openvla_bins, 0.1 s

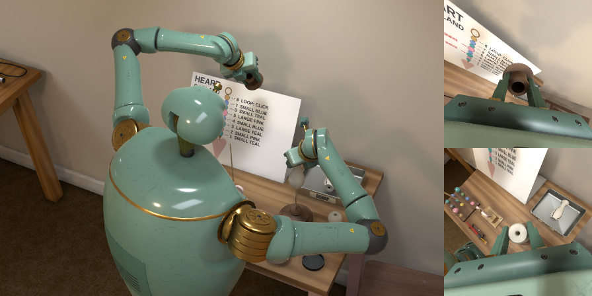R 224 40 1894, -17 26 95, 91 -32 25, 36. L 95 -221 2011, 44 35 83, 90 -18 -41, 35. Base. Camera 2290, -7 -74 -67

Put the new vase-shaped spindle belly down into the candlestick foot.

128 129 129 128 128 128 61 128 128 128 128 128 128 1 128 128 128
